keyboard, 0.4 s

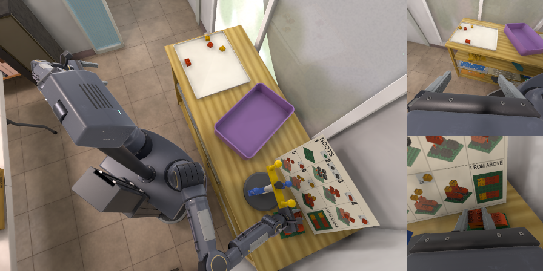R 492 1082 -3, 82 55 18, 21 0 -98, 30. L -475 839 626, 67 62 41, 52 0 -85, 110. Base. Camera 1156, 2 94 35, 100 -2 0

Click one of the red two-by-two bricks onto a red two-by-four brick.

R> f2 w1 x30
